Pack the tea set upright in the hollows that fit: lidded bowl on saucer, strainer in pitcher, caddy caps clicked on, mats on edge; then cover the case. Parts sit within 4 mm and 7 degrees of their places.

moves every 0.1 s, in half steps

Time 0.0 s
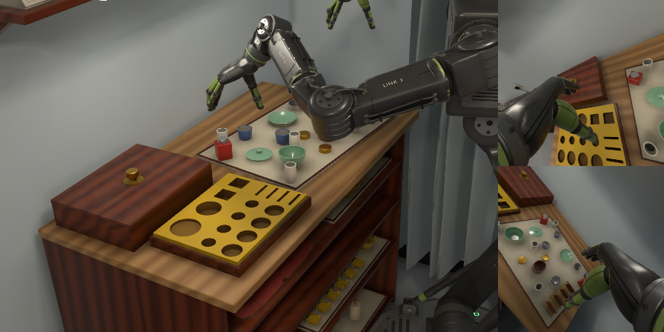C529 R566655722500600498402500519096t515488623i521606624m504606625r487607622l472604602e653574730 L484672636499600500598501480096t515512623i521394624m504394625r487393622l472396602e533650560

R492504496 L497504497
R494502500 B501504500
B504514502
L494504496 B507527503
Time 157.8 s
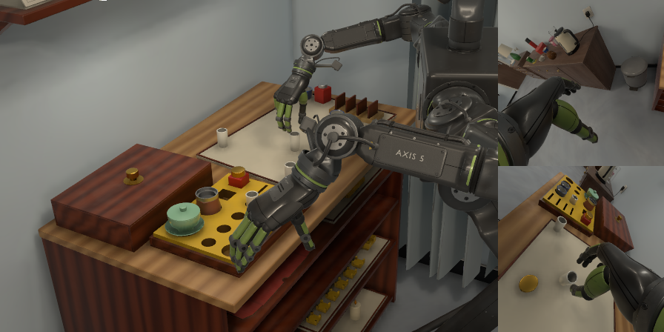C529 R521714690499600499434498425047t514516624i524578626m506578625r490540566l479539560e608652709 L504662468500600500597500523096t515512623i521394624m504394625r487393622l472396602e598625445

hold
R500502500
hold
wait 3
R497502499
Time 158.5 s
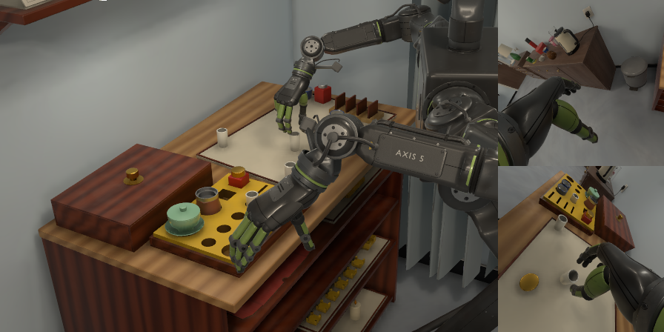C529 R521715690499600499434498425047t514516624i524578626m506578625r490540566l479539560e608652709 L504662468500600500597500523096t515512623i521394624m504394625r487393622l472396602e598625445

hold
R499502498
hold
hold
R501514502
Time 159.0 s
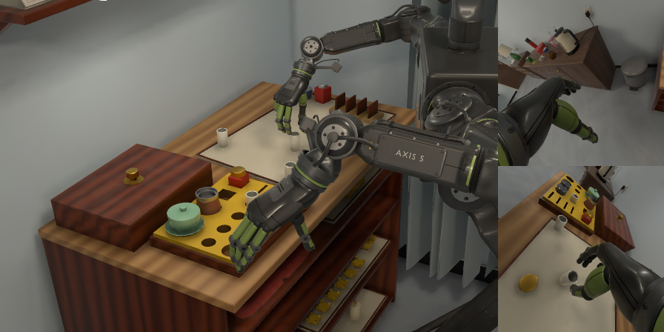C529 R521715690499600499434498425047t514516624i524578626m506578625r490540566l479539560e608652709 L504662468500600500597500523096t515512623i521394624m504394625r487393622l472396602e598625445

R500528500502500499500
R500534500
R500534500t501505500i500494500m500495500
R500528500e494500500
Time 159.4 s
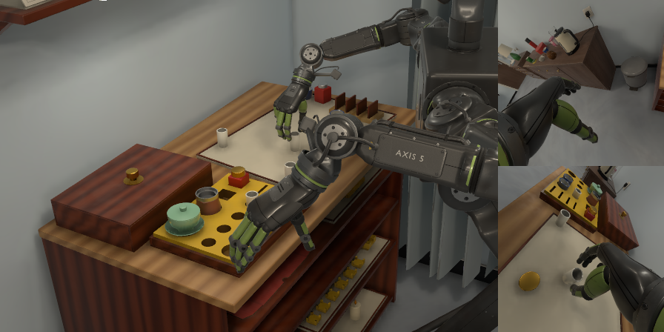C529 R521720690499600499434499425047t514516624i524578626m506578625r490540566l479539560e607655709 L504662468500600500597500523096t515512623i521394624m504394625r487393622l472396602e598625445

R500520500t500505500i500494500m500495500
R501510502t500504500i500493500m500495500
Rt500504500i500493500m500495500
Rt500504500i500493500m500495500
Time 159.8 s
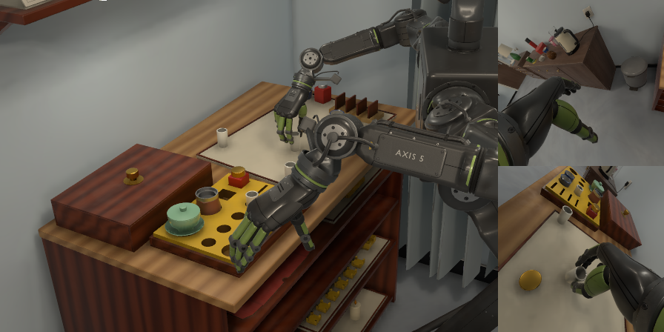C529 R521724690499600499434499425031t515522625i524567626m506570625r490540566l479539560e606655709 L504662468500600500597500523096t515512623i521394624m504394625r487393622l472396602e598625445

Rt500505500i500493500m500495500
Rt500500499i500498499m500495500
Rm500495500
Rm500494500
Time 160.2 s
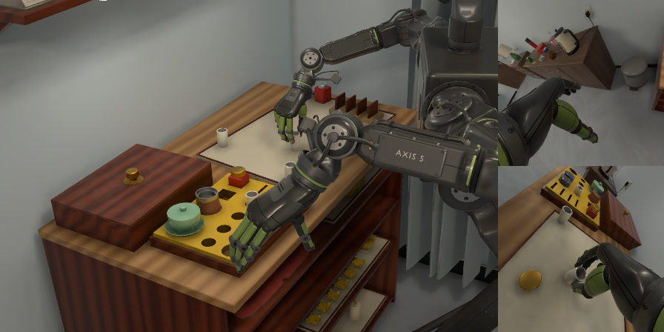C529 R521724690499600500434499425027t515522624i524564626m506564626r490540566l479539560e606655709 L504662468500600500597500523096t515512623i521394624m504394625r487393622l472396602e598625445

Rt501506499i499496499m500499499
R500498500t501512498i499494499m500498498r500500498l500500498
R499480498t501514498i499494499m500497498r500500497l500500497
R499458496t500512498r500500497
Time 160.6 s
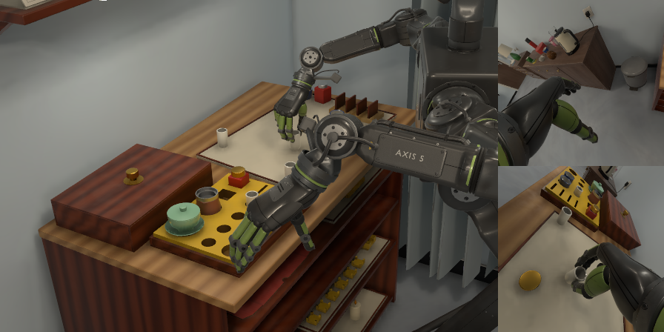C529 R521722690499600500434499425025t515524624i524564626m506564625r490540564l479539558e606654709 L504662468500600500597500523096t515512623i521394624m504394625r487393622l472396602e598625445

R494436483i499493498r500500497l501500497
R486424463i499492498m500495498r500500497
R475440437t501511498r500500497l501501498
R466466414r500500497l500500498
